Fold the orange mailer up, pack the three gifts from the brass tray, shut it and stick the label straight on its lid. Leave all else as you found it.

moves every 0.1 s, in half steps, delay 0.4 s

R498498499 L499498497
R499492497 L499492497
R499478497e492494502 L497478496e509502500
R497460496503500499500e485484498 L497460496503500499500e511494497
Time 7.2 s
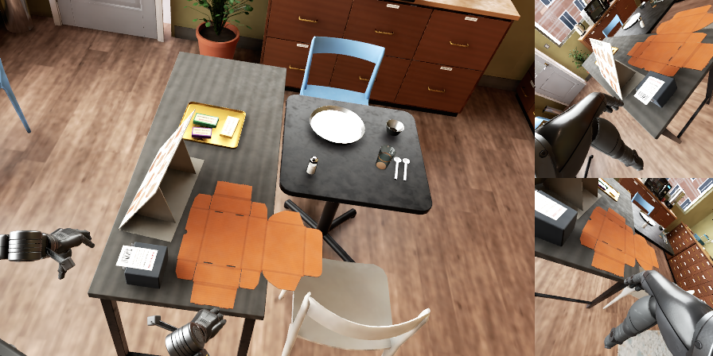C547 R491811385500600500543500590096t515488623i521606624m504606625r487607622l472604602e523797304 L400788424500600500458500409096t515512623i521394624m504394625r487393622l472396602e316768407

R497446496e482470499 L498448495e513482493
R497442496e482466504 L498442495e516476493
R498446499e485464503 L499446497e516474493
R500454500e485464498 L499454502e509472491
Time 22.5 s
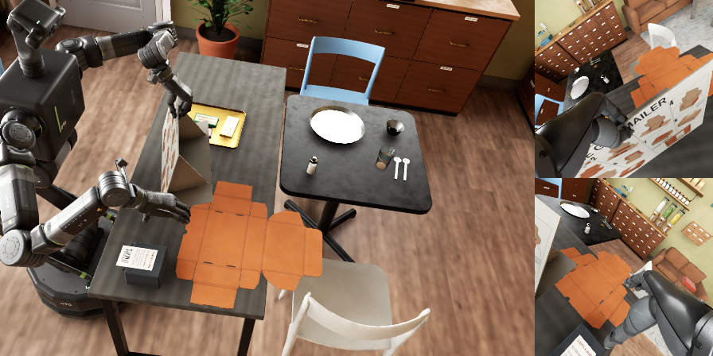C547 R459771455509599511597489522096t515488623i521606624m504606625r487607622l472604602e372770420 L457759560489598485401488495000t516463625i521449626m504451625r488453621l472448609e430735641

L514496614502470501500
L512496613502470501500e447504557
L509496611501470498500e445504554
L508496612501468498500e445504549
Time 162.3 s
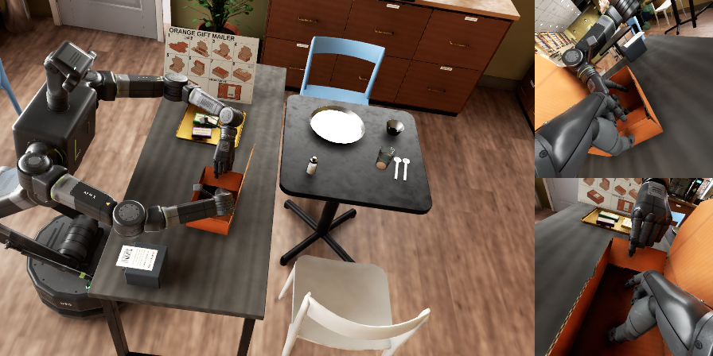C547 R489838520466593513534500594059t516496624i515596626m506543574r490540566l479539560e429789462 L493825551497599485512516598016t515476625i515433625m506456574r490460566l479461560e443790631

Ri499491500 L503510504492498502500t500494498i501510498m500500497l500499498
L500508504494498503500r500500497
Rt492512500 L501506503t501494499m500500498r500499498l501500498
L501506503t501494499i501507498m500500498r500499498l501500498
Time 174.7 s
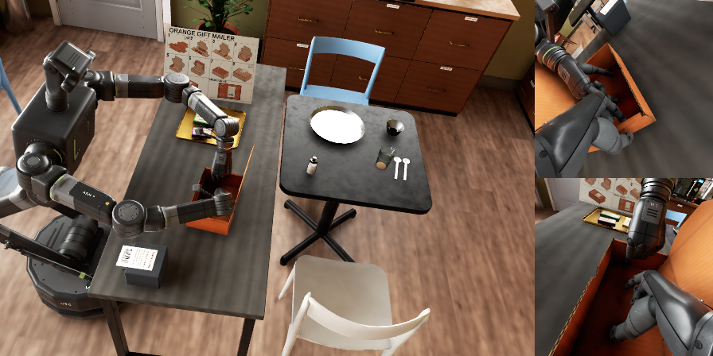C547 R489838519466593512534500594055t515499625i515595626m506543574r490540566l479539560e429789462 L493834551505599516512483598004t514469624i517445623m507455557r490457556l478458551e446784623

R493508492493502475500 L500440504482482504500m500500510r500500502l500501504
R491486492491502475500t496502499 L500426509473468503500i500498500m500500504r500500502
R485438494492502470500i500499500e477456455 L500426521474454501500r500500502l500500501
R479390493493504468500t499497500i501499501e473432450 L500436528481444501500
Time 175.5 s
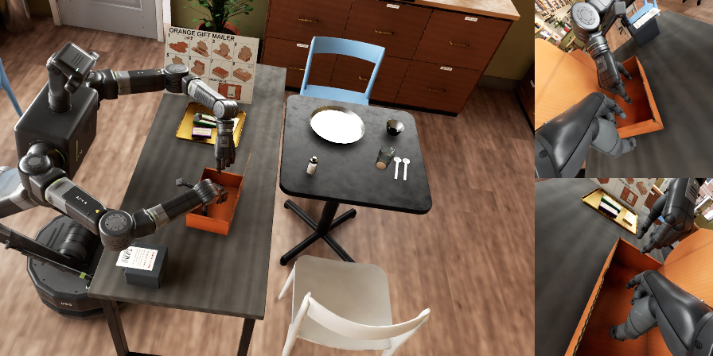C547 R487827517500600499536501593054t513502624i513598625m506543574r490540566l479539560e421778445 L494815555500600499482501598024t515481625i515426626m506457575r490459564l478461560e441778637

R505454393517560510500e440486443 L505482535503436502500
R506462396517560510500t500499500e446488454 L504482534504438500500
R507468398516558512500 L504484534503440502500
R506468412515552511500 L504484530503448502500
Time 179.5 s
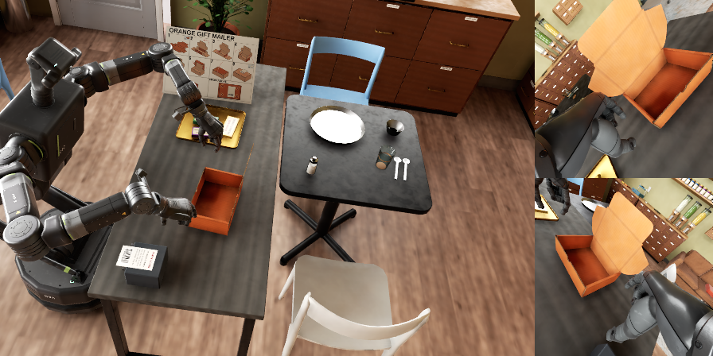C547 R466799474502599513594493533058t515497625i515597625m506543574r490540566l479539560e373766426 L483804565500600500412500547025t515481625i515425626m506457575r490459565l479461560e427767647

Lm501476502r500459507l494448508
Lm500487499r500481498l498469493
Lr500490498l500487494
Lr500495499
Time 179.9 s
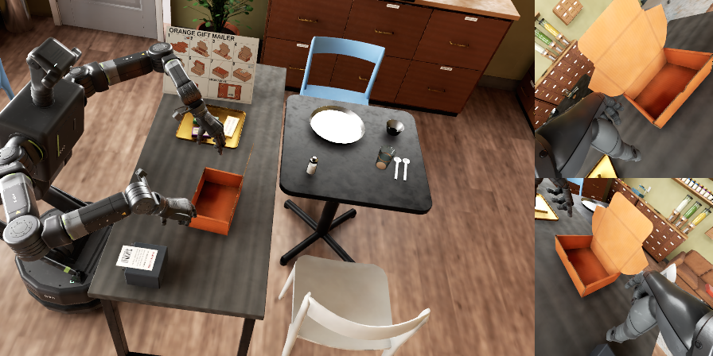C547 R466799474502599513594493533058t515497625i515597625m506543574r490540566l479539560e373766426 L483805565500600500412500547086t515507624i519398625m503413625r487424621l475441606e428767647

L500500512t500495501i500510501m500509500r500505500l501504502
L506506531500496500500t500489501i500516501m500512500r500512500l501508504
L512514560500492500500t500487501i500515501m500512500r500512500l501508504
L520520591500490500500t500487500i500506500m500511500r500511500l500507503
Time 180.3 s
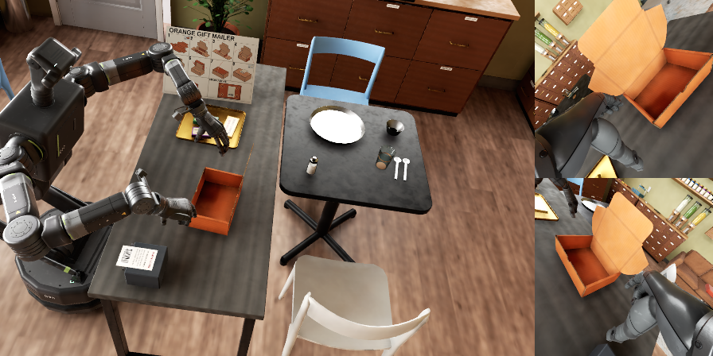C547 R466799474502599513594493533058t515497625i515597625m506543574r490540566l479539560e373766426 L483804565500600500412500547096t515512623i521394624m504395625r488394622l471397603e428767647

L524526612500488500500t500495500i500504500m500505500r500505500l500507503
L526528618500488500500t500494500m500505500r500505500l500503501e453514559
L526528618500488500500t500494500i500506500m500501500r500503500l500504501
L527526619500488500500t500497500i500501500m500502500r500502500
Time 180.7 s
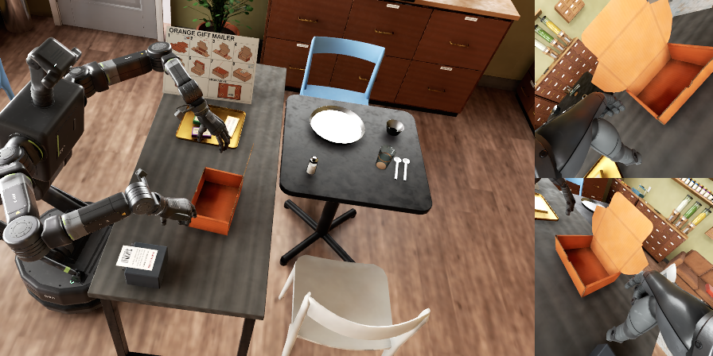C547 R466799474502599513594493533058t515497625i515597625m506543574r490540566l479539560e373766426 L485807573500600500410500543077t515501624i521410625m504407625r488405622l473404606e424769654

L527528619500486500500r500502500l499499500
L526528618501486498500r500501500l499497499
L524526612501488498500
L523526609500488500500
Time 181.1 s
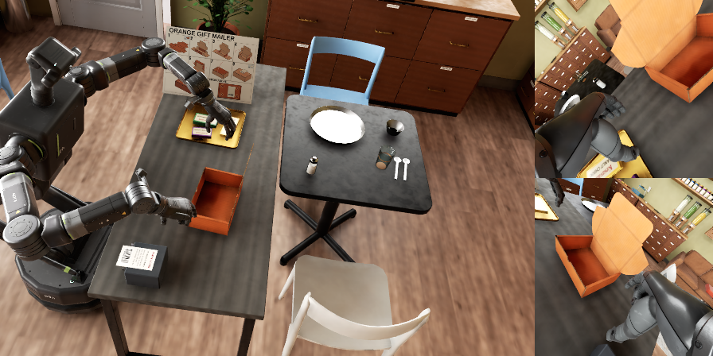C547 R466799474502599513594493533058t515497625i515597625m506543574r490540566l479539560e373766426 L491813598500600500407500536064t515493624i520414625m504412625r488411622l473412610e414773665

L521520590500490500500e483502514
L513514562500492500500
L507504532
L502500513
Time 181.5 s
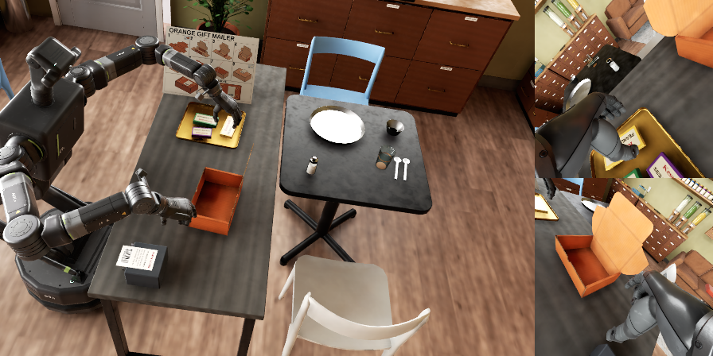C547 R466799474502599513594493533058t515497625i515597625m506543574r490540566l479539560e373766426 L497819622500600500404500527065t515493624i521413625m504413625r488412622l472411609e408776672

hold
hold
hold
hold
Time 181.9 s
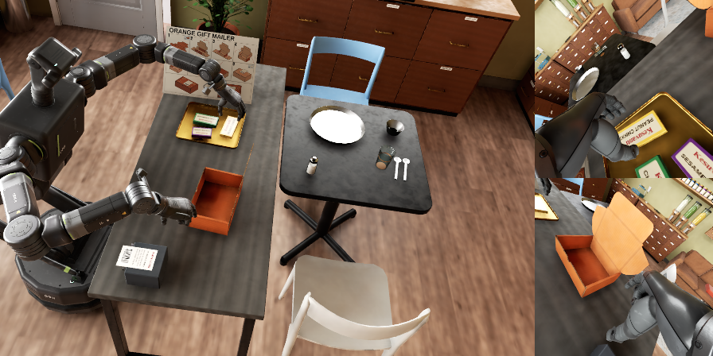C547 R466799474502599513594493533058t515497625i515597625m506543574r490540566l479539560e373766426 L500822633500600500403500522065t515493624i521413625m504413625r488412622l472410609e406776673

L497496498
hold
hold
L498496499
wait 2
Rm500500501
Rt500498500i502502501m500501512r500500503l500499501
Rt500495499i504504500m498513533r499502527l501497513
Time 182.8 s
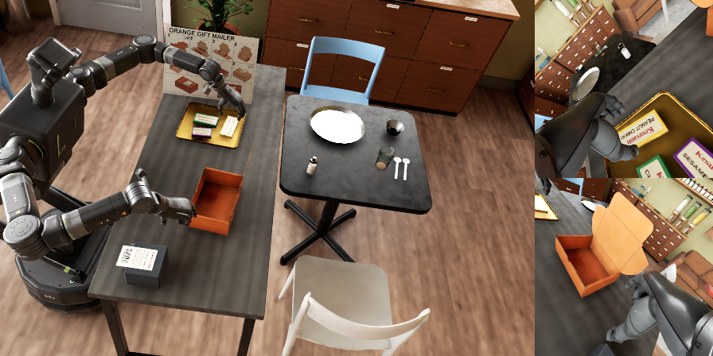C547 R466799474502599513594493533058t515497625i515597625m506543574r490540566l479539560e373766426 L500822633500600500403500522065t515493624i521413625m504413625r488412622l472410609e406776673

Rt500492499i505506499m498544547r496527551l499509537
Rt500493499i504506499m498558538r497555551l493541547
Rm500551518r498558530l491562531
Rm500522502r501539507l494553508
Rm500510499r501516499
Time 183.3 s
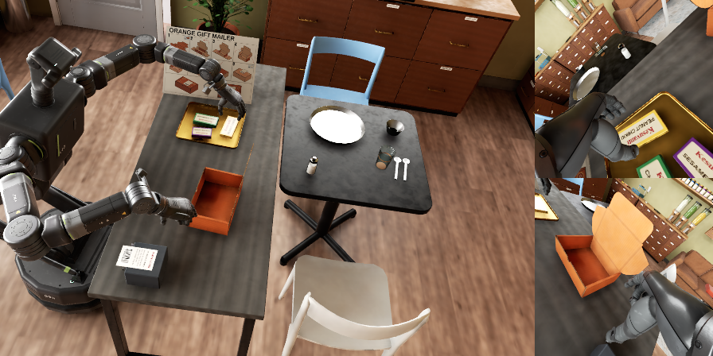C547 R466799474502599513594493533071t515492624i519601625m504555608r489542593l480536575e373766426 L500822633500600500403500522065t515493624i521413625m504413625r488412622l472410609e406776673

Rr500510498l501511495
Rl500506497
hold
hold
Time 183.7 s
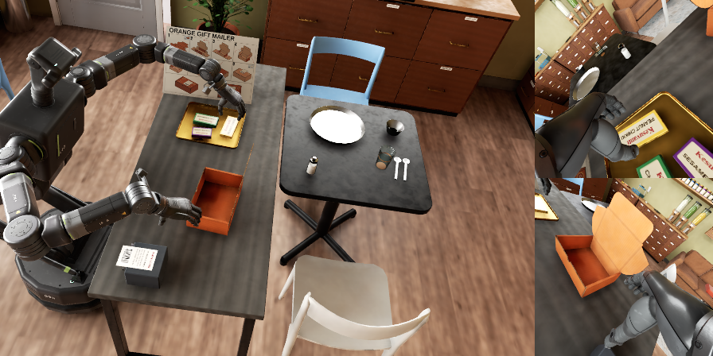C547 R466799474502599513594493533096t515488623i521605624m504603625r488600623l472598606e373766426 L500822633500600500403500522065t515493624i521413625m504413625r488412622l472410609e406776673

hold
hold
hold
hold
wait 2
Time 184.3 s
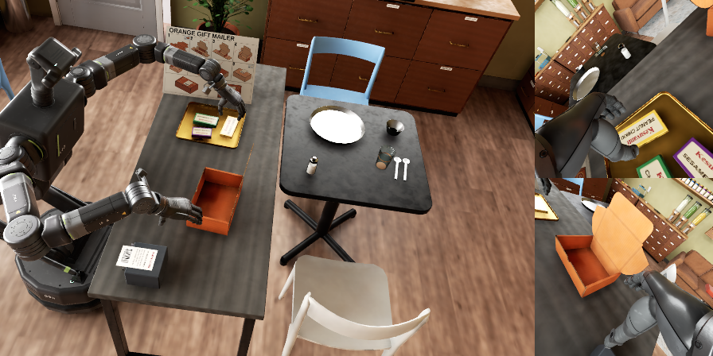C547 R466799474502599513594493533096t515488623i521605624m504607625r487607622l472604602e373766426 L500822633500600500403500522065t515493624i521413625m504413625r488412622l472410609e406776673

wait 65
L498510499
L498524499501500498500
L498540499
L498546499
L498550499
L498544499
L498532499
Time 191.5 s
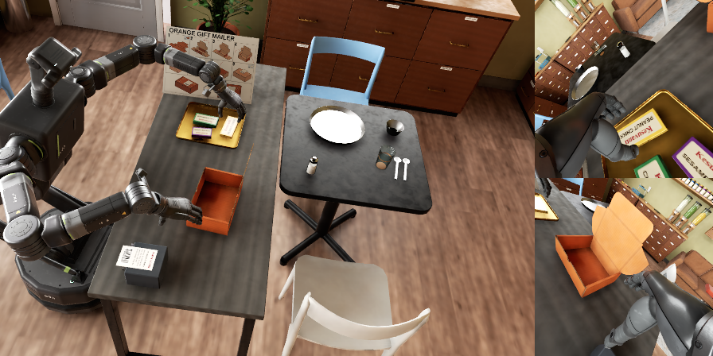C547 R466799474502599513594493533096t515488623i521605624m504607625r487607622l472604602e373766426 L500825633500600500403500522065t515493624i521413625m504413625r488412622l472410609e406777673

L498520499
hold
hold
hold
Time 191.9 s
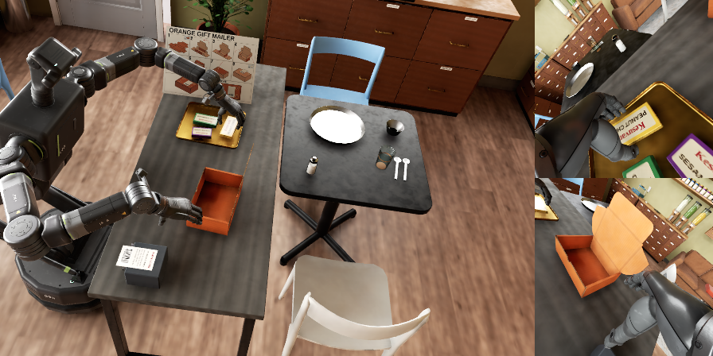C547 R466799474502599513594493533096t515488623i521605624m504607625r487607622l472604602e373766426 L500836633500600500403500522065t515493624i521413625m504413625r488412622l472410609e406780673

hold
hold
hold
L497498501
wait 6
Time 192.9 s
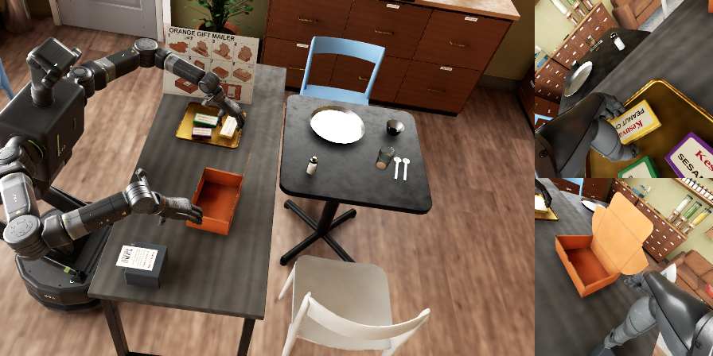C547 R466799474502599513594493533096t515488623i521605624m504607625r487607622l472604602e373766426 L500838633500600500403500522065t515493624i521413625m504413625r488412622l472410609e406781673

Lt500498500i500503500m500502500r500501500l500503500
Lt500495500i500506500m500505500r500505500l500506500
Lt500495500m500505500l500506500
Lt500495500i501505500m500505500r500505500l500505500
Lt500496500i501505500m500505500r500505500l500506500
Lt500496500i500505500m500505500r500505500l500506500
Lt500498500i500501500m500500499r500506500l500503500
Lt500493500i500502500r500501500
Lt500488499i500503500m500501500r500501500
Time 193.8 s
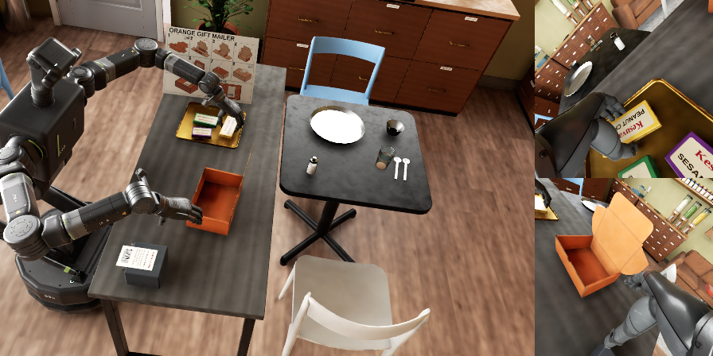C547 R466799474502599513594493533096t515488623i521605624m504607625r487607622l472604602e373766426 L500838633500600500403500522055t515489624i521419625m504418625r488417622l472417609e406781673

Lt500487499i500505500m500502500
Lt500487499i500506500m500504500l500501500
Li500507500l500502500
Li500507499
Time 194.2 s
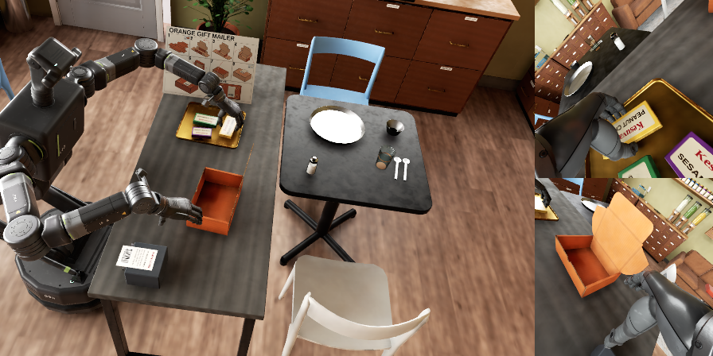C547 R466799474502599513594493533096t515488623i521605624m504607625r487607622l472604602e373766426 L500838633500600500403500522053t516488625i521420625m504419625r488420622l472422609e406781673

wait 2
L498496499
hold
L498488499
L498478499
L498452499
L497426496
L497406477e507470495
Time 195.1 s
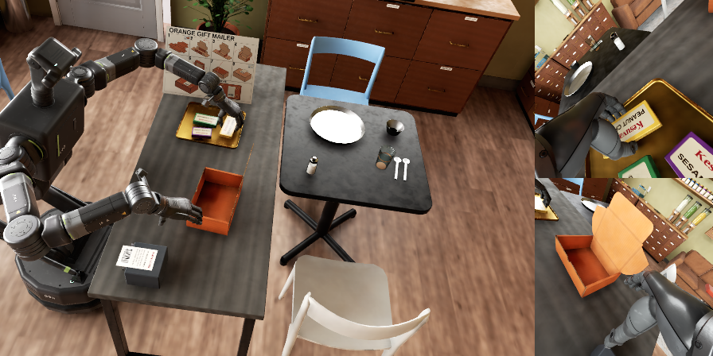C547 R466799474502599513594494533096t515488623i521605624m504607625r487607622l472604602e373767426 L500837633500600500403500522052t516487625i521420625m504420625r488420622l472424609e406781673

L493404450500504500500
L492424415500508500500
L492454392500508500500
L491476380500508500500
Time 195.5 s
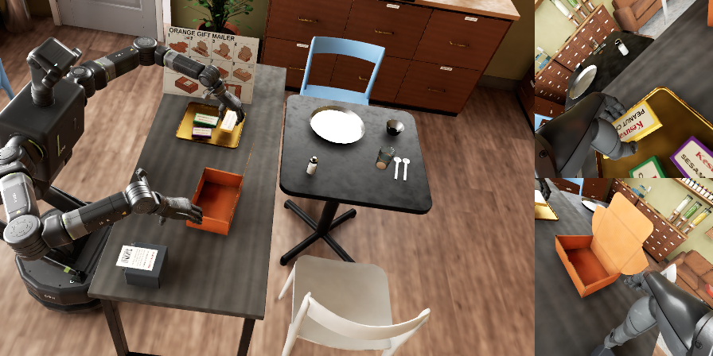C547 R466799474502599513594493533096t515488623i521605624m504607625r487607622l472604602e373766426 L500824632500600500403500522052t516487625i521421625m504420625r488420622l472424609e406777673

L491478378500510500500e546484455
L490482380500510500500
L490480380500510500500
L490482380500510500500
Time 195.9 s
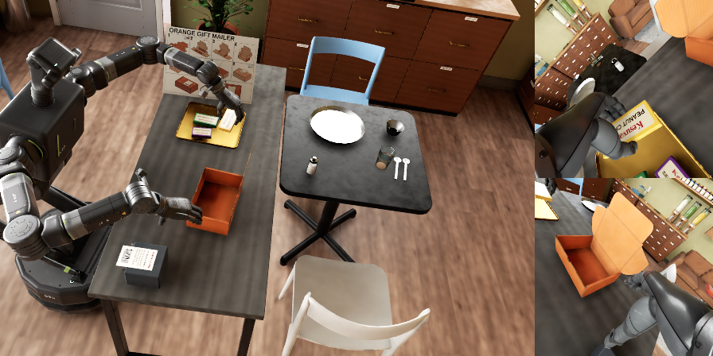C547 R466799474502599513594493533096t515488623i521605624m504607625r487607622l472604602e373767426 L499814615500600500404500527052t516487625i521421625m504420625r488420622l472424609e411774669

L492482376500510500500e548484431
L490488380e547486425
L487492380498502499500e544490422
L483498378498498499500t499488498e542492413
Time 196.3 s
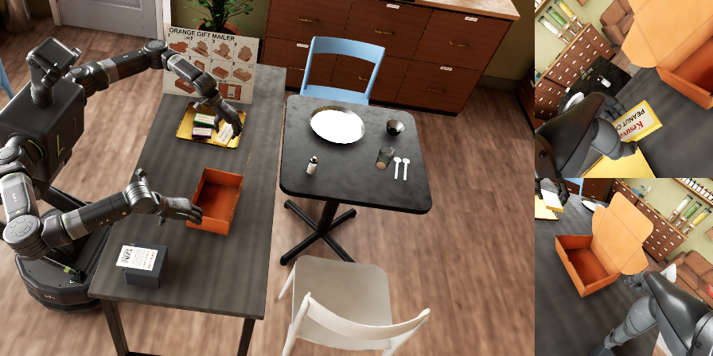C547 R466799474502599513594493533096t515488623i521605624m504607625r487607622l472604602e373766426 L497811590500600500406500534052t516487625i521421625m504420625r488420622l472424609e421772659

L484500381499494497500e537488406
L484502381500494500500
L485506379500494500500
L487516380500492500500
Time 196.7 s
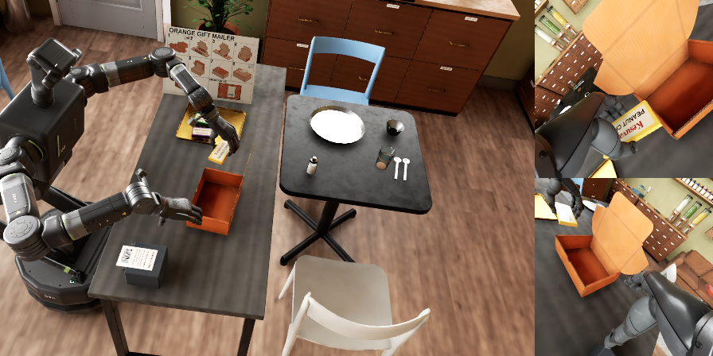C547 R466799474502599513594494533096t515488623i521605624m504607625r487607622l472604602e373767426 L494809561500600500407500536052t515487625i521421625m504420625r488420622l472424609e432768639

L488526386498492499500e515508391
L496556417498494499500e509520415
L504586447
L511596481
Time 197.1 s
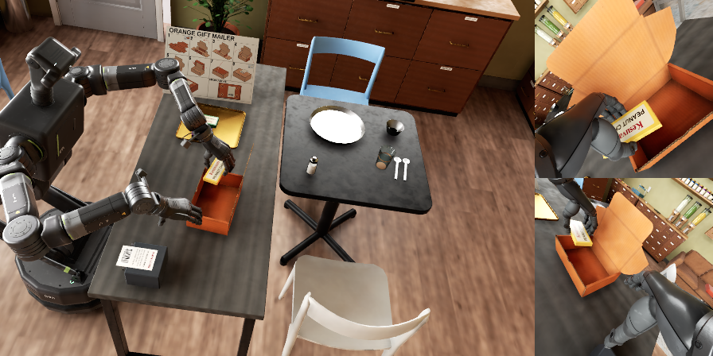C547 R466799474502599513594493533096t515488623i521605624m504607625r487607622l472604602e372766426 L491811535500600500405500532052t515487624i521421625m504420625r488420622l472424609e438768617

L512590495
L508566502
L501538503
L498518503
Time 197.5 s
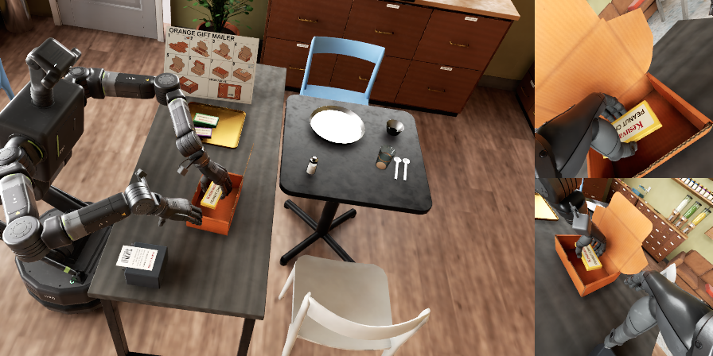C547 R466799474502599513594493533096t515488623i521605624m504607625r487607622l472604602e373766426 L491824522500600500404500529052t515487624i521421625m504420625r488420622l472424609e439772605

L499508502
hold
hold
hold
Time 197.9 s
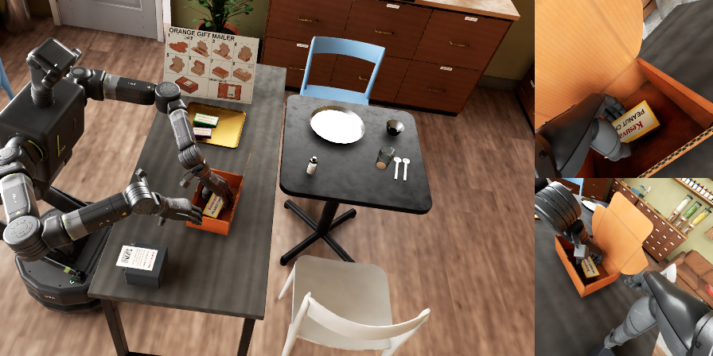C547 R466799474502599513594493533096t515488623i521605624m504607625r487607622l472604602e373766426 L493837522500600500404500529052t515487624i521421625m504420625r488420622l472424609e439780603

hold
L498498503
L499498506
hold
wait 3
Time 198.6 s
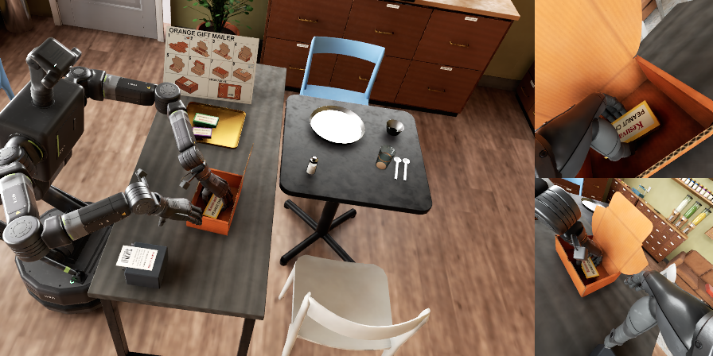C547 R466799474502599513594493533096t515488623i521605624m504607625r487607622l472604602e373766426 L493838522500600500404501529052t515487624i521421625m504420625r488420622l472424609e438781603

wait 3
Lt500493500i499504500m500502500r500501500
Lt500499500i500501500m500501500r500501500
Lt500501500i500499500m500499500r500499500l500499500
Lt500501500i500498500m500498500r500498500l500498500
Lt500502500i500498500m500497500r500497500l500497500
Lt500503500i500497500m500497500r500497500l500496500
Lt500506500i500494500m500494500r500493500l501492500
Lt500505500l501491500
Lt500503500i500496500
hold
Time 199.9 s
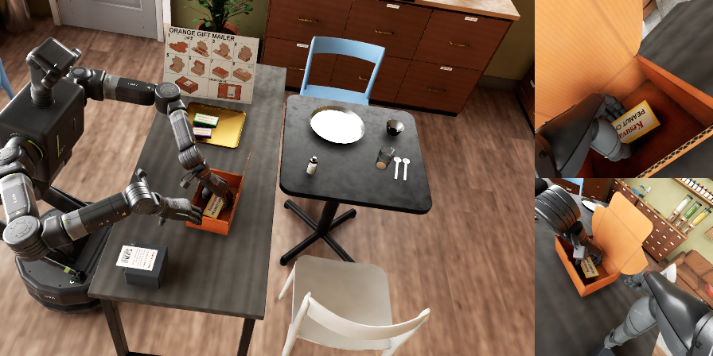C547 R466799474502599513594493533096t515488623i521605624m504607625r487607622l472604602e373766426 L493838522500600500404500529056t515490624i521418625m504418625r488418622l472422609e438781603

hold
L497496501
L497488501
L496474503
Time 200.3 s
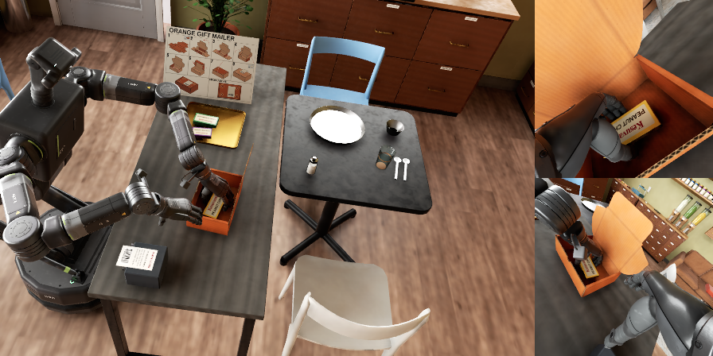C547 R466799474502599513594493533096t515488623i521605624m504607625r487607622l472604602e373766426 L493838522500600500404500529067t515494624i521412625m504412625r487411622l473412609e438781603

L495452504e502472501
L488430505e501458507
L482410511
L479394525
L484404553500502500500
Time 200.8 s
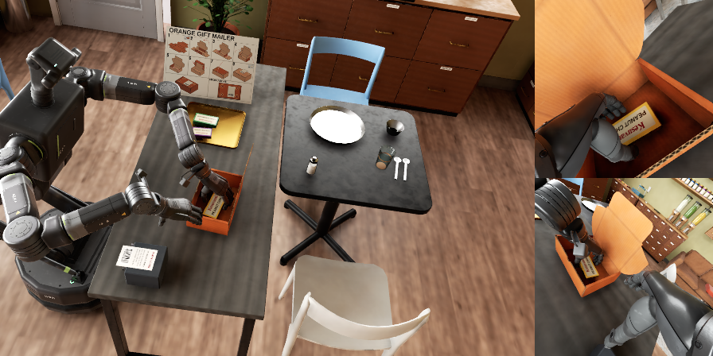C547 R466799474502599513594493533096t515488623i521605624m504607625r487607622l472604602e373766426 L493833522500600500404500529067t515494624i521412625m504412625r487411622l473412609e439779604

L497432590500506500500e491468582
L511466616502508501500e485486600
L517484629502508501500e479502607
L515492628500508500500e474510603
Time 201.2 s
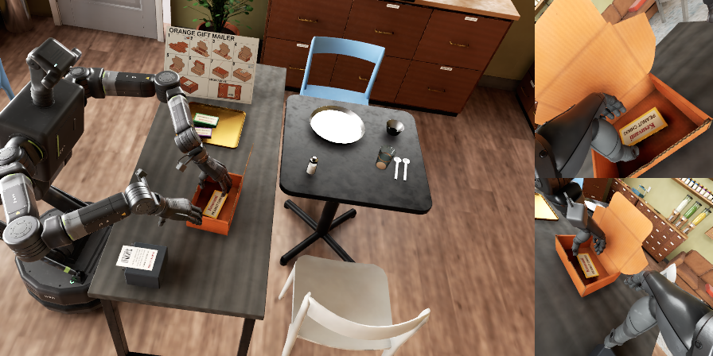C547 R466799474502599513594493533096t515488623i521605624m504607625r487607622l472604602e373766426 L489814528501600500404501530067t515494624i521412625m504412625r487411622l473412609e438769610

L514492627499510502500e467510600
L507494626500516500500e461512595
L494500625500528500500e450516598
L479510628500540500500e439522601
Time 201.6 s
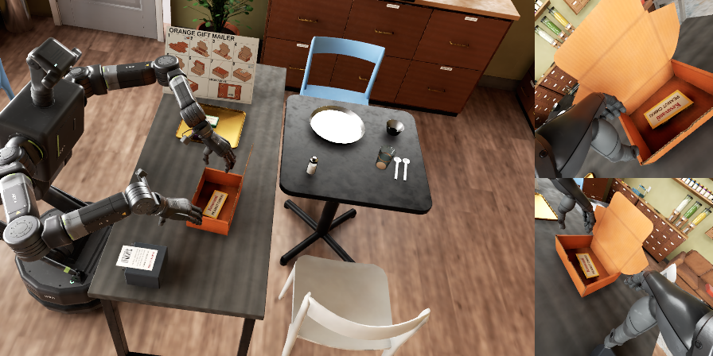C547 R466799474502599513594493533096t515488623i521605624m504607625r487607622l472604602e373767426 L493809553501600500406501535067t515494624i521412625m504412625r487411622l473412609e434768633

L465516623500552500500
L457520618502560501500
L454520614502564501500
L455518612500566500500
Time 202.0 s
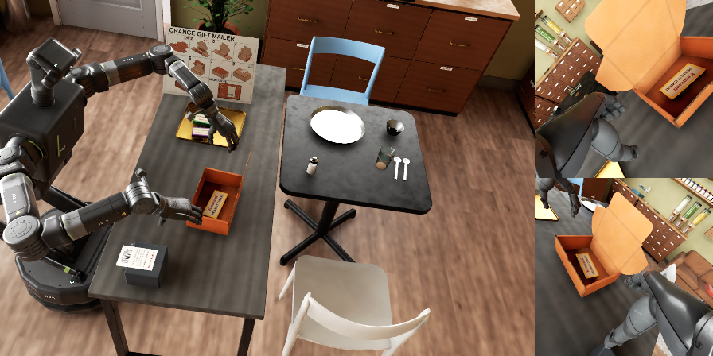C547 R466799474502599513594493533096t515488623i521605624m504607625r487607622l472604602e372766426 L492810579501600500415501552067t515494624i521412625m504412625r487411622l473412609e424771654

L456518611500566500500
L455520612502566501500
L454522614501566503500
L454520614501566503500
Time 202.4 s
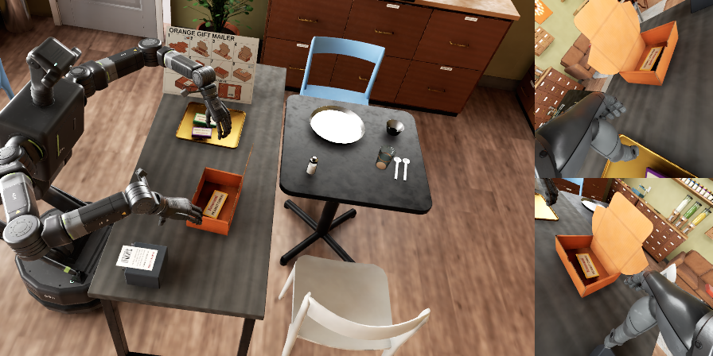C547 R466799474502599513594493533096t515488623i521605624m504607625r487607622l472604602e373766426 L484814603501600500445501583067t515494624i521412625m504412625r488411622l473412609e410777670

L456518606502562501500e489500508
L462516591502552501500e494498503
L472510562502536501500e500498500
L482506536501520503500
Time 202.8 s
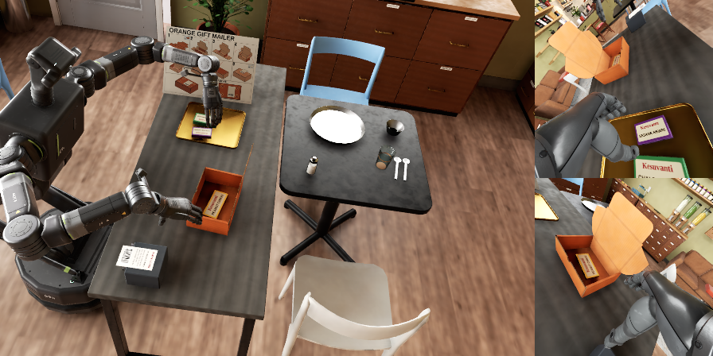C547 R466799474502599513594493533096t515488623i521605624m504607625r487607622l472604602e373766426 L475818627501600500488501599067t515494624i521412625m504412625r488411622l473412609e403779675

L491502516
L498500503502504501500
L499498497
hold
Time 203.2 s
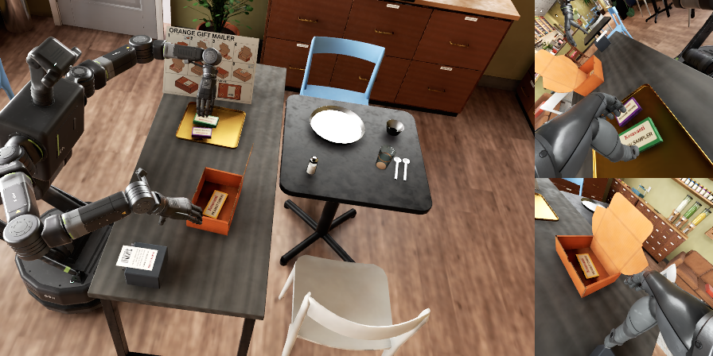C547 R466799474502599513594493533096t515488623i521605624m504607625r487607622l472604602e373766426 L470821641501600499515500599067t515494624i521412625m504412625r488411622l473412609e401779676

hold
hold
L497496496
hold
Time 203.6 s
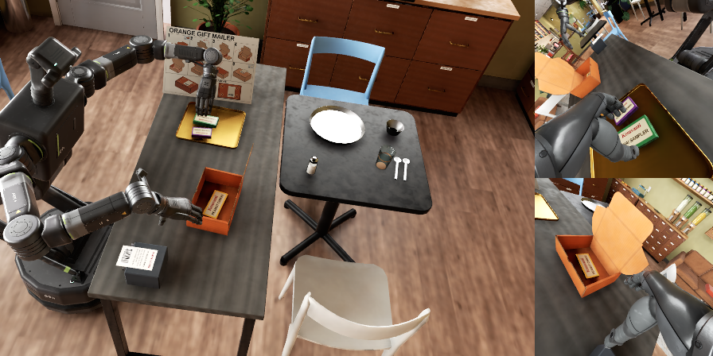C547 R466799474502599513594493533096t515488623i521605624m504607625r487607622l472604602e373766426 L469822642501600500517500598067t515494624i521412625m504412625r488411622l473412609e402779676

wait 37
L498512499500498500500
L498526499
L498540499500498500500
L498546499500498500500
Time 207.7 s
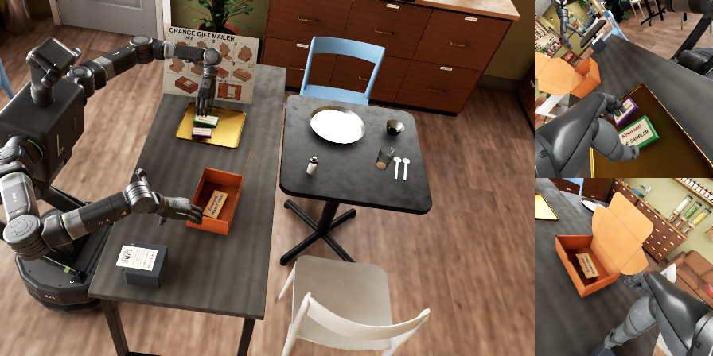C547 R466799474502599513594493533096t515488623i521605624m504607625r487607622l472604602e373766426 L469821642500600500517500598067t515494624i521412625m504412625r488411622l473412609e402779676

L498550499
L498546499
L498534499
L498520499
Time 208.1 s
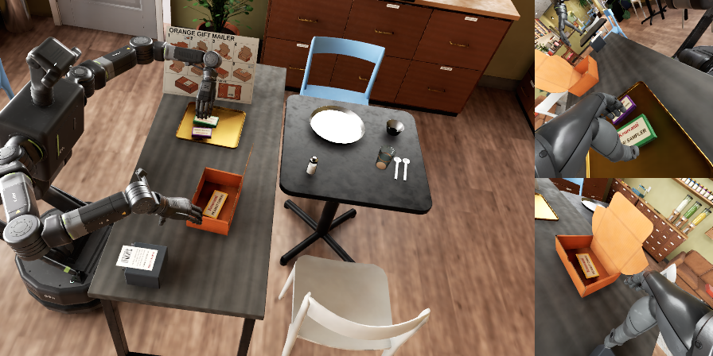C547 R466799474502599513594493533096t515488623i521605624m504607625r487607622l472604602e373766426 L469827642500600500516500599067t515494624i521412625m504412625r488411622l473412609e402781676

hold
hold
hold
L498498499
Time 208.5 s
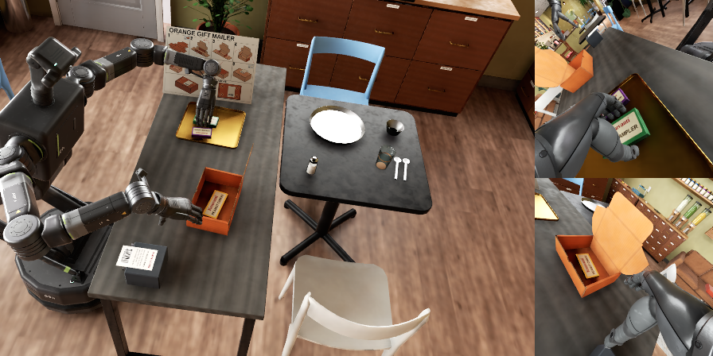C547 R466799474502599513594493533096t515488623i521605624m504607625r487607622l472604602e373766426 L469837642500600500516500599067t515494624i521412625m504412625r488411622l473412609e402784676

hold
hold
hold
hold
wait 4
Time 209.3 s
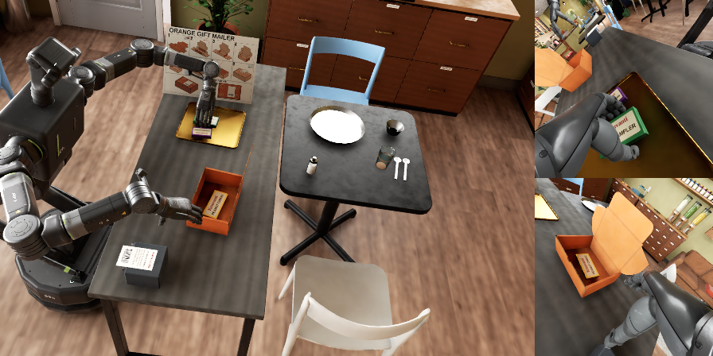C547 R466799474502599513594493533096t515488623i521605624m504607625r487607622l472604602e373766426 L469838642500600500516500599067t515494624i521412625m504412625r488411622l473412609e402784676

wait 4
Lt500496500i500503500m500503500r500502500l500503500
Lt500494500i500505500m500505500r500504500l500505500
Lt500494500i500505500m500505500l500505500
Lt500495500i500505500m500505500r500504500l500505500
Lt500496500i500505500m500505500r500505500l500505500
Lt500501500i500505500m500501500l500505500
Lt500497500i500501500r500506500l500501500
Lt500491500i500502500m500501500
Lt501486499i500503500m500502500r500502499
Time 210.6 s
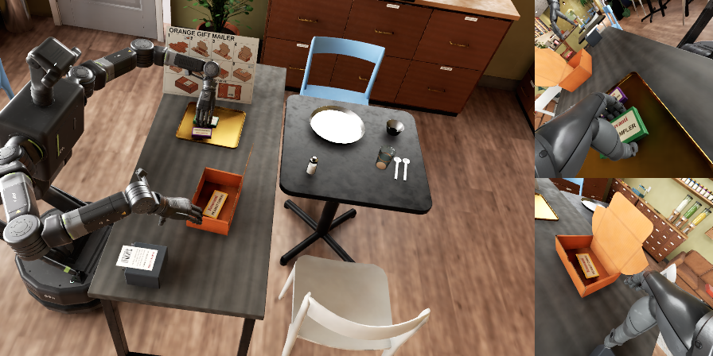C547 R466799474502599513594493533096t515488623i521605624m504607625r487607622l472604602e373766426 L469838642500600500516500599056t515489624i521418625m504418625r488416622l473419609e402784676

Li500504500
Lt500487498i500506499m500504499l500501500
Li500507499l500502500
Lt499489499
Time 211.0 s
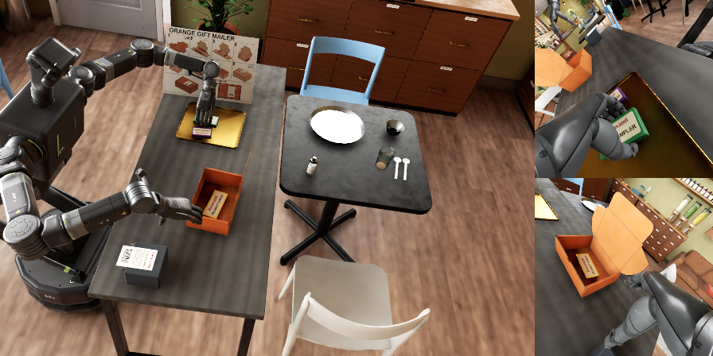C547 R466799474502599513594493533096t515488623i521605624m504607625r487607622l472604602e373766426 L469838642500600500516500599055t515489625i521419625m504419625r487420622l473421609e402784676

L498496499t499488499
hold
hold
L498494499
L498486499
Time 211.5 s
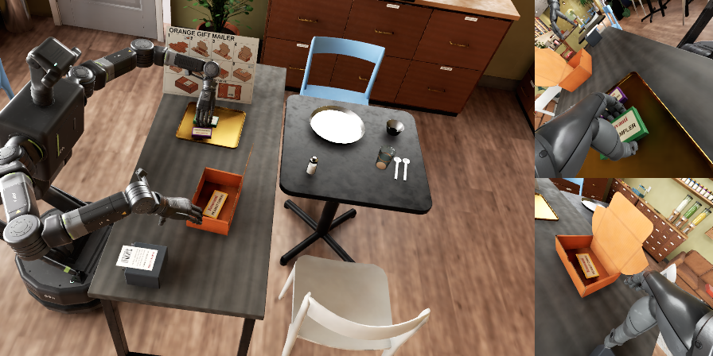C547 R466799474502599513594493533096t515488623i521605624m504607625r487607622l472604602e373766426 L469838642500600500516500599053t516487624i521419625m504419625r487419621l473423609e402784676

L498474499
L498448499
L498424495500496500500
L507408472500486500500e503474499
